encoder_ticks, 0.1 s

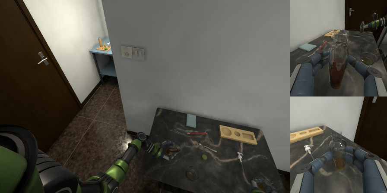R joints 66 1 66 78 -65 -6, 432 -611 90, 73 -57 -37, -59 -80 8, 30, tips 0 -24 144, 12 24 147, -12 23 147. L joints -11 4 68 72 -90 -16, 475 -71 131, 40 -88 -27, -92 -38 -14, 37, tips 0 27 144, 12 -27 147, -12 -27 147. Torso joints 725. Base. Camera 111 20 982, 66 19 -72, 27 -96 0
2794,2065,2801,2941,1308,1984,30,0,-24,144,12,24,147,-12,23,147,1928,2091,2818,2864,1019,1867,37,0,27,144,12,-27,147,-12,-27,147,725,0,0,2048

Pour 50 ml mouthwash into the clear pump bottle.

2765,2029,2871,2864,1213,2015,16,0,9,128,12,-4,136,-12,-3,136,1914,2116,2803,2872,1159,1880,22,0,-6,129,12,1,136,-12,1,136,725,0,0,2048
